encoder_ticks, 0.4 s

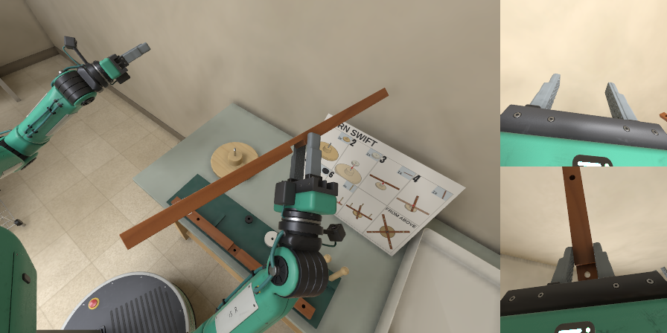R joints 41 -8 -6 101 -116 50 78, 696 1 473, 53 78 34, -16 49 -86, 30. L joints -16 51 37 134 11 -37 -108, 512 535 423, 95 22 21, 11 -89 44, 70. Torso joints 607. Base. Camera 477 -186 779, 29 50 -82, 89 -46 4
2516,1959,1979,3202,731,2612,2932,30,1870,2624,2470,3573,2172,1621,816,70,607,0,0,2048

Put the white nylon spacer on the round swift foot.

2516,1959,1979,3202,731,2612,2934,0,2005,2574,2258,3499,1909,1796,1067,70,606,0,0,2048
